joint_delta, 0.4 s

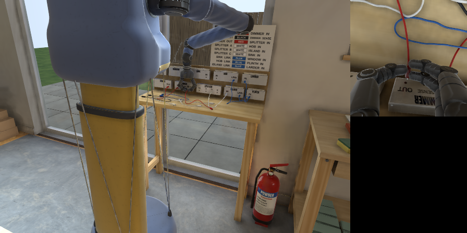R joints 80 30 -106 102 -69 -19 68, 714 -89 895, 11 1 -99, -5 100 0, 2, tips 0 -14 159, 15 9 160, -15 12 160. Torso joints 880. Camera -963 -661 1377, 86 34 -37, 38 -93 1

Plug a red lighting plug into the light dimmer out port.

R500498500496498503502498t500515491i500489494m500487493
